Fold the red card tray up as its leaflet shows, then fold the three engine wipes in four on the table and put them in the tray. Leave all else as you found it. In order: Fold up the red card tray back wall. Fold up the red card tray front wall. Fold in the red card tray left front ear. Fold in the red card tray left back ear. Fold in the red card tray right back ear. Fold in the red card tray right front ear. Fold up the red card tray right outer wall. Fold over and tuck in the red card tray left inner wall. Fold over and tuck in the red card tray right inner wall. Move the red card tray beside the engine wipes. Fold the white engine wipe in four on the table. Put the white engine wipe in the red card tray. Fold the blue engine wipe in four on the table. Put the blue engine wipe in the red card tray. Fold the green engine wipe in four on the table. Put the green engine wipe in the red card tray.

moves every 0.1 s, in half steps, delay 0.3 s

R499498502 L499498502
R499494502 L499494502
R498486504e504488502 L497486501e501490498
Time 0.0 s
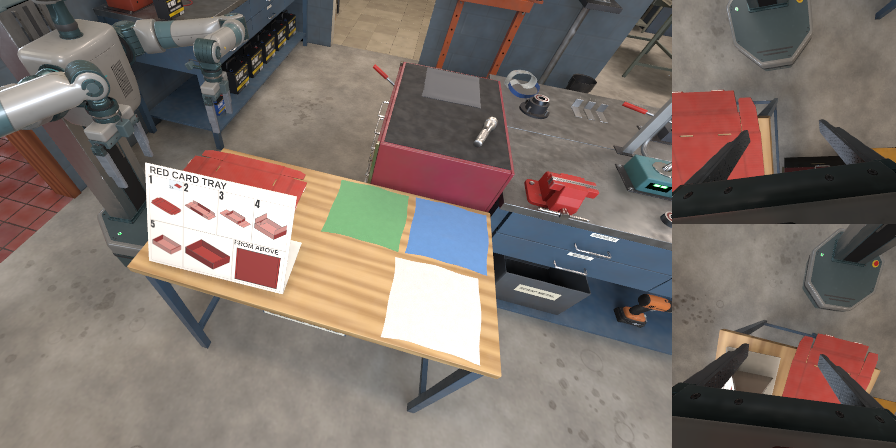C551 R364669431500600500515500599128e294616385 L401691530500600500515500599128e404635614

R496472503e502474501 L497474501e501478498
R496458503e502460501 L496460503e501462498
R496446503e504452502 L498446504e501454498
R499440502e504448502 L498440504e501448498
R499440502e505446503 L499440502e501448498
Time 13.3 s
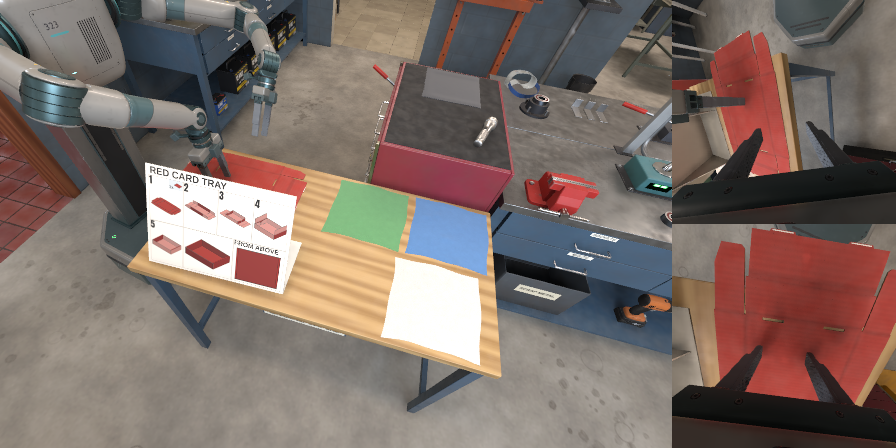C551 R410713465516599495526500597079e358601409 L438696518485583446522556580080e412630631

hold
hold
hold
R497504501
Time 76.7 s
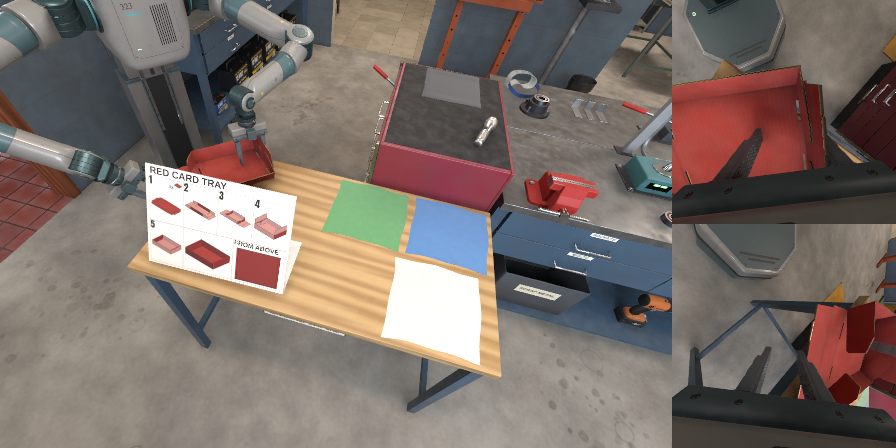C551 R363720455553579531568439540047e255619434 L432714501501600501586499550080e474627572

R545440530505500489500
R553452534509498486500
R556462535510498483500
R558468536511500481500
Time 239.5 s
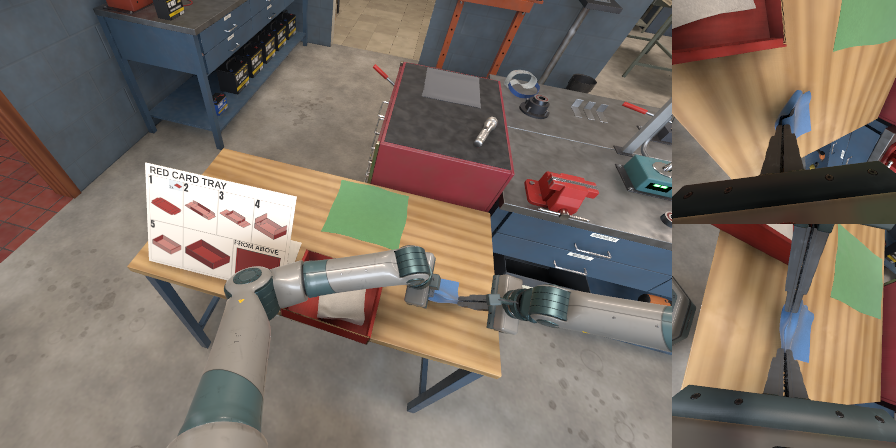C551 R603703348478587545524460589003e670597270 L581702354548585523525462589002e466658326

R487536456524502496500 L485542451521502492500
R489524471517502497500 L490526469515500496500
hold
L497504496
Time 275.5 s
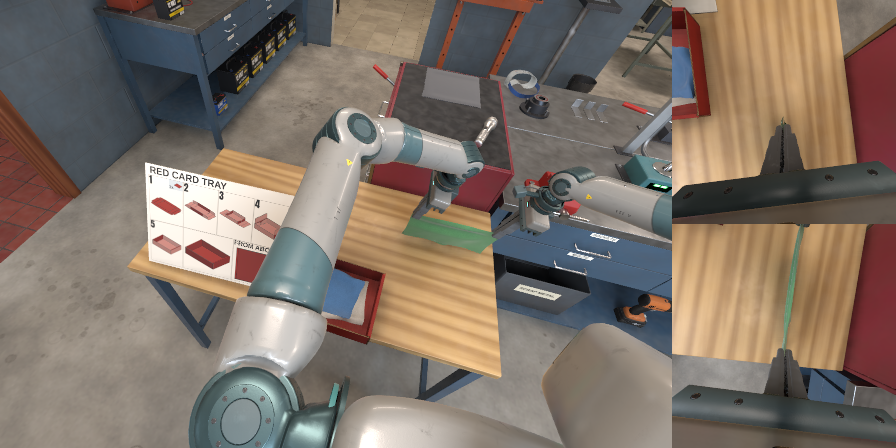C551 R633682390487598517526486596002e668588299 L574682405487598518526486596002e507588359

B470498500
B484499500
hold
hold
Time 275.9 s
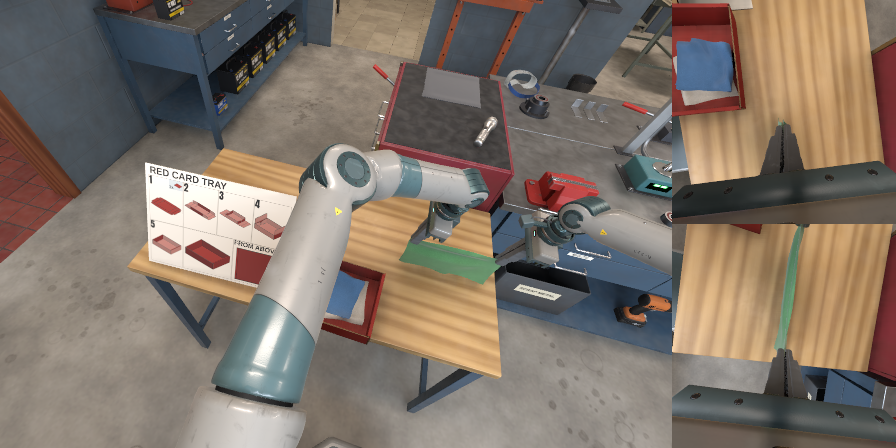C551 R628682369487598517526486596002e663588281 L569682385487597518526486596002e504589341

hold
hold
hold
hold
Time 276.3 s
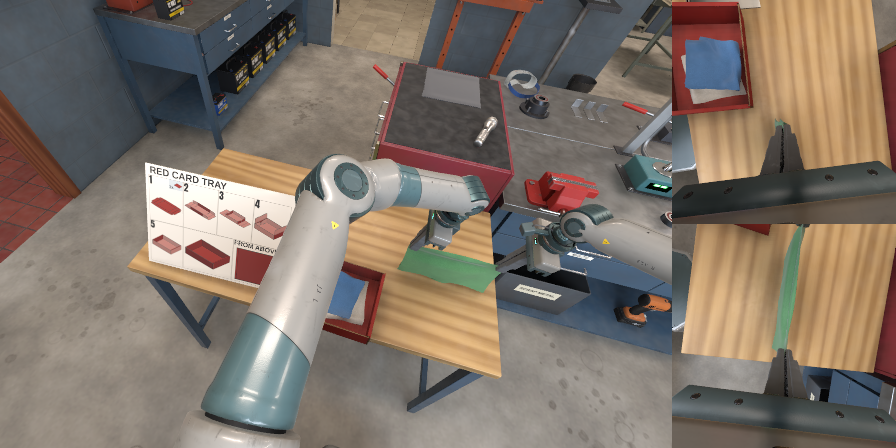C551 R628684368486598517526487596002e663588280 L569683384486598517526487596002e504589340

hold
hold
hold
hold
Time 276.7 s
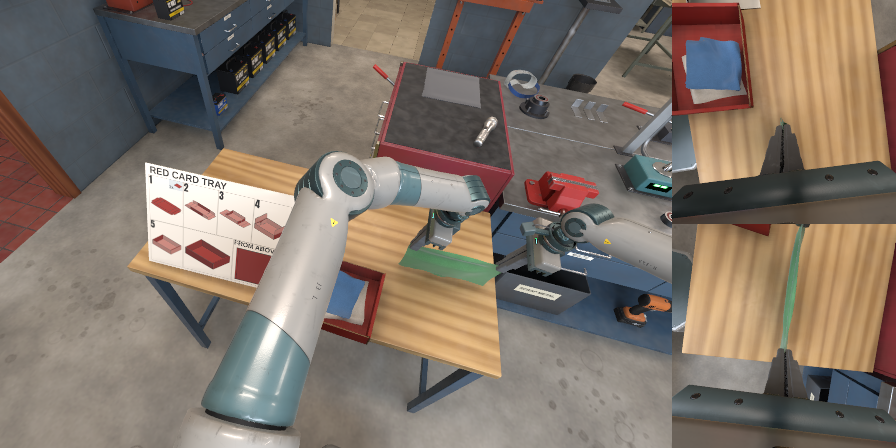C551 R628682367487598517526486596002e663588279 L569682383487598518526486596002e503588339

hold
R493512477508500497500 L493512477508500497500
R488530459516500494500 L486530458515500496500
R484544440523500493500 L482544439523500493500
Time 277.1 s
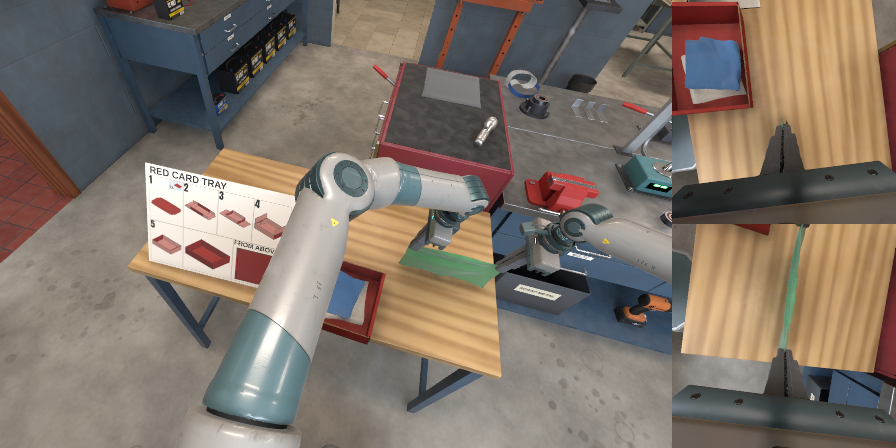C551 R628683368486598517526487596002e663588280 L569683383487598517526487596002e503588339

R480546431526500492500e550518450 L480546431526500492500
R478550425528500493500e560550442 L479550428528500493500
R479556426530500492500e558570443 L479556428529500494500e498518504
R480560429532500493500e552574447 L479562428530500492500e499542506
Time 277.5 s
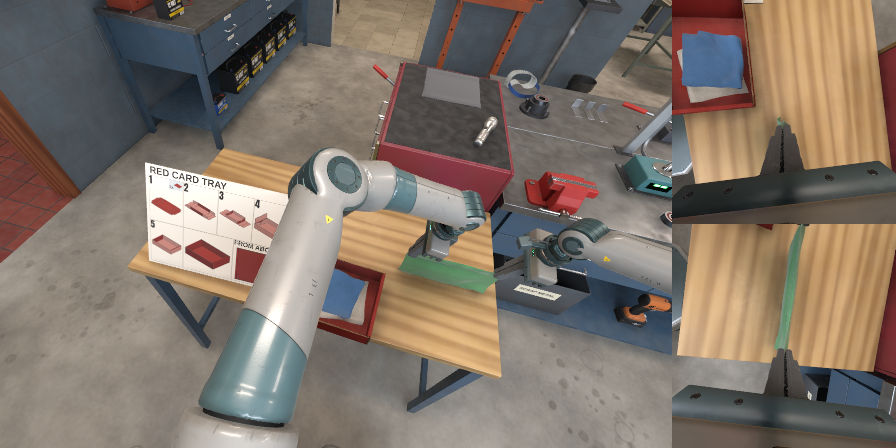C551 R627688361490596526525477594002e669587273 L567688377489596527525477594002e499586340

R478562430534498494500e544580450 L479564428533500491500e508556506
R478558430532500493500 L480560431533500491500e518564504
R479554433532500493500 L481556432530500492500e514584504
R481548438530500492500 L484548435528500491500e520588500
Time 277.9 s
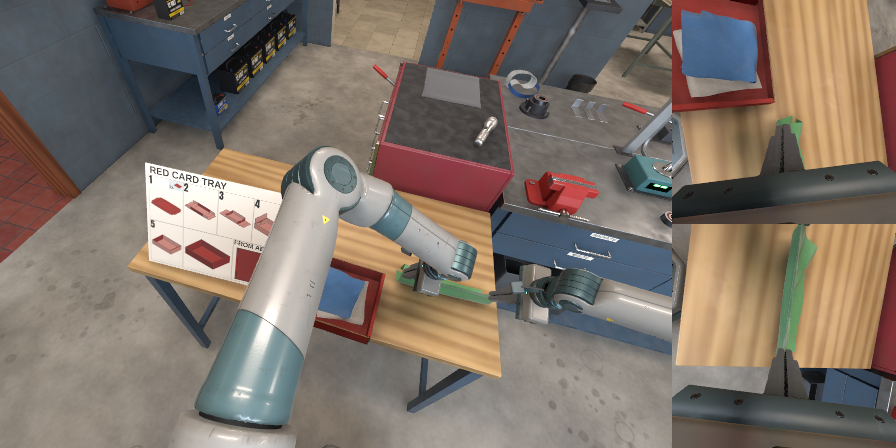C551 R623698349494590543524460588002e678599263 L564698364493590544524459588002e498590341

R483542446529500494500e514566471 L485542442526500492500e523580498
R488526459522500495500e512568466 L489528457520500494500e521558492
R490516473515500496500e506556472 L491518472512500497500e513544500
R491510482508500497500e506554472 L493510481508500497500e503536499
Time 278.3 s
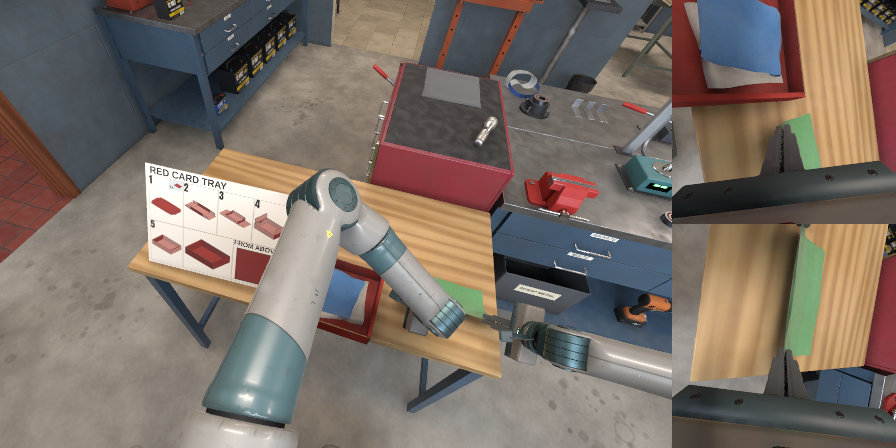C551 R620708338498581558521443580002e683614255 L561708353498581559522443579002e501603341

R483506490507498499500e505570465 L495506487507500499500e497530496
R481506489506498501500e505600443 L493506486505500498500e497532496
R493504486507500499500e505620418 L495506487507500499500e498530499
R509502486e503592428 L496502489
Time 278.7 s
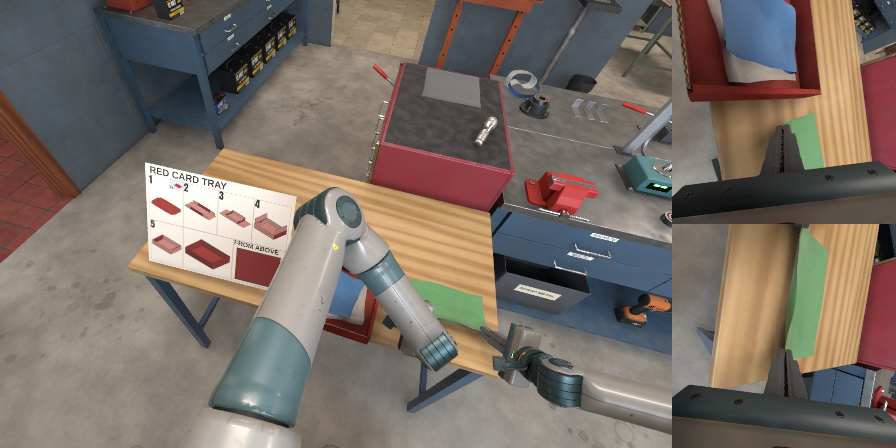C551 R619711333499576565520436574002e684623250 L560711348500576565520436574002e503610341

Re501552456
hold
hold
hold
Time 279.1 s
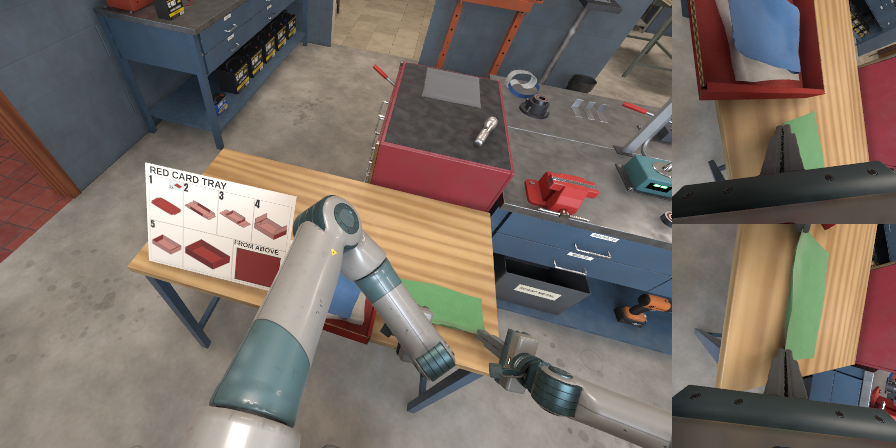C551 R618712331499574567520434573002e685639239 L560712346500573568520433572002e503614340

hold
hold
hold
R496498498 L496500500
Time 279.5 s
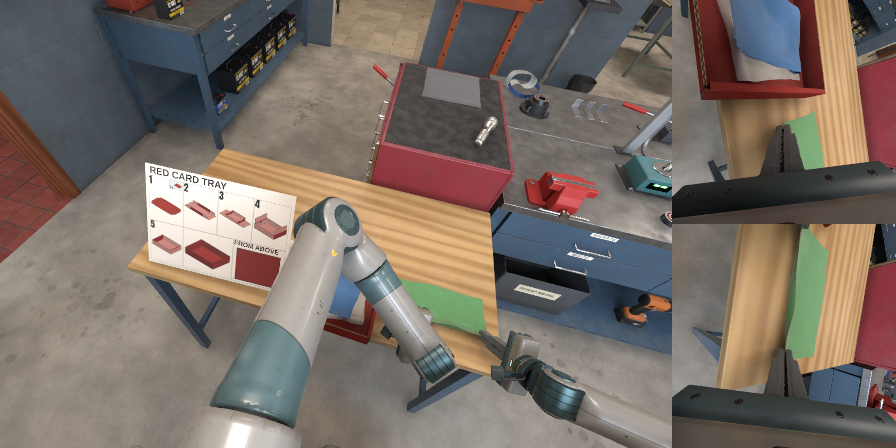C551 R618712331499574568520434572002e685640238 L559712346500573568520433572002e503614341

R496498500
L494500499
hold
hold
L498498499
